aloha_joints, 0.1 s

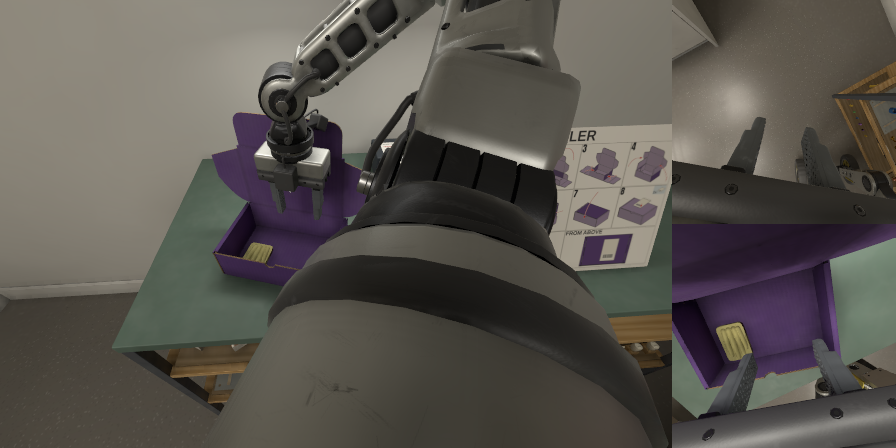R joints 7 122 -32 130 -77 53 -73, 269 -403 163, 1 -1 -100, -99 -13 0, 60. L joints 72 63 -76 96 78 -74 16, 506 323 142, 26 -8 -96, -28 -96 1, 40. Torso joints 437. Base. Head -69 46. Camera 69 -75 511, 25 -65 -72, -93 -36 0
[1.264, 1.092, -1.322, 1.672, 1.360, -1.293, 0.287, 0.36, 0.129, 2.131, -0.566, 2.270, -1.348, 0.924, -1.269, 0.55, 0.437, 0.000, 0.000, 0.000, -1.202, 0.800]

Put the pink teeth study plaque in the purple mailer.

[1.264, 1.092, -1.322, 1.673, 1.359, -1.293, 0.288, 0.36, 0.394, 2.288, -0.806, 2.310, -1.139, 0.946, -1.532, 0.59, 0.437, 0.000, 0.000, 0.000, -1.200, 0.800]
